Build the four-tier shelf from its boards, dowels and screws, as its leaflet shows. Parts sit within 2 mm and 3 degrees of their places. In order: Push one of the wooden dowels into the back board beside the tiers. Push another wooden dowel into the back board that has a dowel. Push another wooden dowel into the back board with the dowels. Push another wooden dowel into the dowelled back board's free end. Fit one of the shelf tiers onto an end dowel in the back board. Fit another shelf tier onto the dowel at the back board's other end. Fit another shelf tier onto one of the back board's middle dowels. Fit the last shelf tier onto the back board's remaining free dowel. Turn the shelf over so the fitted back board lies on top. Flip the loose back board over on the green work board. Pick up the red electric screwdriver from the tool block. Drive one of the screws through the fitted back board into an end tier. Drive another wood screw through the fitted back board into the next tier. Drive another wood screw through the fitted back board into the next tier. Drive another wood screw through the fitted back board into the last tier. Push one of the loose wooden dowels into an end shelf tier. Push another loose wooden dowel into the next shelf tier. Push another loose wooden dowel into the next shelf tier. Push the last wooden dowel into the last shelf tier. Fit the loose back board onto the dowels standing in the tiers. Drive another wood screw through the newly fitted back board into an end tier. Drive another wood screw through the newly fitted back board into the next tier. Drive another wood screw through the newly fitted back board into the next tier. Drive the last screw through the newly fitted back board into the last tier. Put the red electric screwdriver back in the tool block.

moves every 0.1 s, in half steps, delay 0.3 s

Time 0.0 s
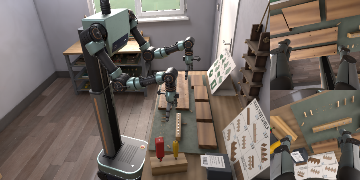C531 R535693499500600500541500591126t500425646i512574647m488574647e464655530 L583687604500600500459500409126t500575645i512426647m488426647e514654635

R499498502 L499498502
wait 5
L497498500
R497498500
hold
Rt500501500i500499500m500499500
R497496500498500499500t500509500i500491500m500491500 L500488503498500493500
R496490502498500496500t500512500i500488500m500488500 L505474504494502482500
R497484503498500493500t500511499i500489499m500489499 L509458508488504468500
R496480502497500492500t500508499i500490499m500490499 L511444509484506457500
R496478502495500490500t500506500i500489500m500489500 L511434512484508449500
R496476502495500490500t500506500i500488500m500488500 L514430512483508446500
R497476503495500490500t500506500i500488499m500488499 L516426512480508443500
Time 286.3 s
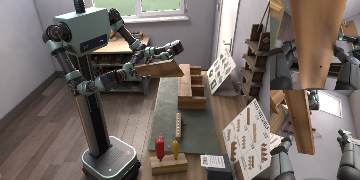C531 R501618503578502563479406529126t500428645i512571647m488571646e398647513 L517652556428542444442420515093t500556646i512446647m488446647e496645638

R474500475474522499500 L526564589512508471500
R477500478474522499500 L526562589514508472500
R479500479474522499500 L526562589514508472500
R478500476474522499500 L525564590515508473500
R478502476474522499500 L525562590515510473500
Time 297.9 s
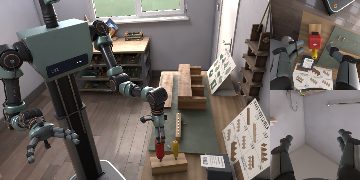C531 R425622368565499424576510565126t500427645i512571647m488571647e334657461 L512687442500600501492499600061t500540646i512462646m488462646e465642505

L500518503
L500538503
L502554504500498500500
L502558504
L500562503
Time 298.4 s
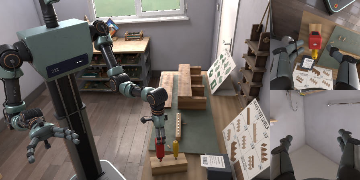C531 R424622368565499424576510565126t500427645i512571647m488571647e334657461 L512690442500600501492499600061t500540646i512462646m488462646e465642505

L497560503
L499552502
L499542502
L499530502
L497520503
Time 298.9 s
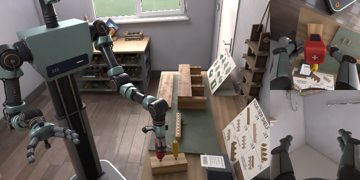C531 R425622368565499424576510565126t500427645i512571647m488571647e334657461 L512705442500600501491499600061t500540646i512462646m488462646e466642506

L499510502
hold
hold
hold
L499498504t500495500i500505500m500505500
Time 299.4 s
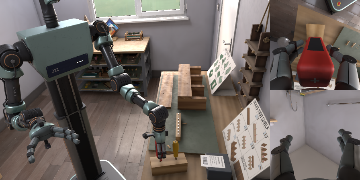C531 R425622368565499424576510565126t500427645i512571647m488571647e334657461 L512712442500600501491499600061t500540646i512462646m488462646e466642506

hold
Lt500495500i500505500
Lt500495500i500505500m500505500
Lt500495500i500505500m500505500
Lt500495500i500505500
Lt500495500i500505500m500505500
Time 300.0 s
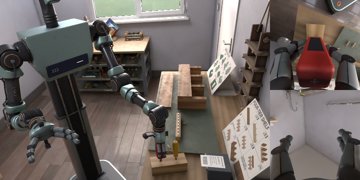C531 R425622368565499424576510565126t500427645i512571647m488571647e334657461 L512712442500600501491499600052t500535646i512466647m488466646e466642506

Lt500495500i500505500m500505500
Lt500495500i500505500
Lt500494498i500504499m500504499
Lt500480493i500515496m500514496
Lt500468486i500524491m500524492
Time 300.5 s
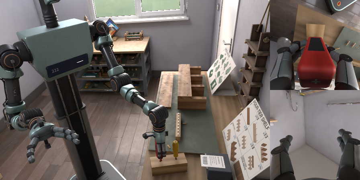C531 R425622368565499424576510565126t500427645i512571647m488571647e334657461 L512712442500600501491499600038t500528646i512473647m488473646e466642506

Lt500465483i500528489m500527490
Li500529489m500528490
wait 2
L499470502
L500440503
L500406506
L503390515
L517398544496500499500
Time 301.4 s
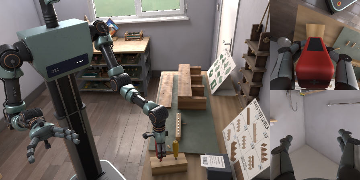C531 R425622368565499424576511565126t500427645i512571647m488571647e334657461 L512709442500600501491499600035t500526645i512473646m488473646e466643506

L534414580493500499500
L546448609493500499500
L553468620493500499500
L552488627494500500500
L550496625494500500500
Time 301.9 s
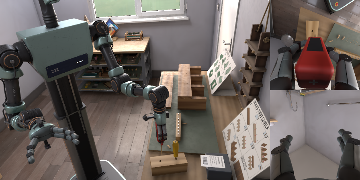C531 R424622368565499424576510565126t500427645i512571647m488571647e333657461 L517686452501600497491503600035t500526645i512473646m488473646e469648517

L549502624496500502500
L547502623499500502500
L547500623503500503500
L547500623506500500500
L547498620506500500500
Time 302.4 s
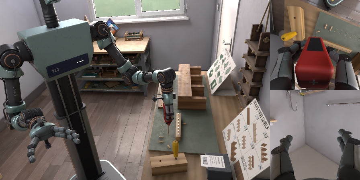C531 R425622369565499424575511565126t500427645i512571647m488571647e333657461 L531684484501600492491508599035t500526645i512473646m488473646e484647552

L546498621
L547498623503500500500
L546500624503500500500
L546500624504500501500
L544500617506500500500
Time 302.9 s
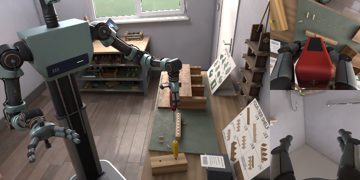C531 R425622369565499424575511565126t500427645i512571647m488571647e334657461 L543685515500600495491505600035t500526645i512473646m488473646e495628583

L538510596507500498500
L526524570506500500500
L513534537
L503536515503500500500
L496524502
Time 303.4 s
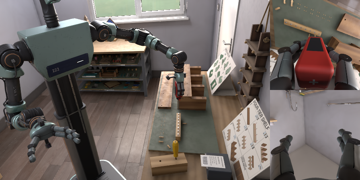C531 R425622369565499424576511565126t500427645i512571647m488571647e334657461 L555688543500600499491501600035t500526645i512473646m488473646e500607596

hold
hold
hold
hold
hold
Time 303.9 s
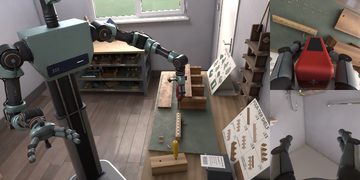C531 R425622369565499424576511565126t500427645i512571647m488571647e334657461 L557695546500600501491499600035t500526645i512473646m488473646e497613595

L496494499
L494494498
hold
hold
hold
hold
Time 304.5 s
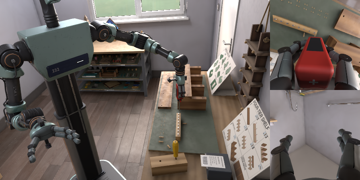C531 R425622369565499424576511565126t500427645i512571647m488571647e334657461 L556695546500600501492499600035t500526645i512473646m488473646e497613595

Lt500467485m500529489
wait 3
L491500498498500499500
L488506495497500497500
L488508495
L493508499498500499500
L497506500
L497506500
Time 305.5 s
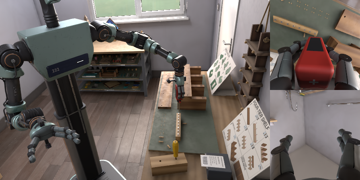C531 R425622369565499424576511565126t500427645i512571647m488571647e334657461 L555697546501600499491501600035t500526645i512473646m488473646e497614595

L497504500
L497504500
L496504502
L496504502
hold
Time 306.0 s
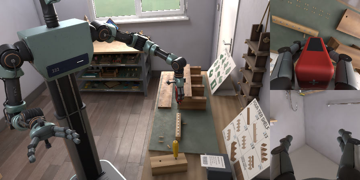C531 R425622369565499424576511565126t500427645i512571647m488571647e334657461 L555699545501600499491501600035t500526645i512473646m488473646e496616594

hold
L497502500
hold
hold
hold
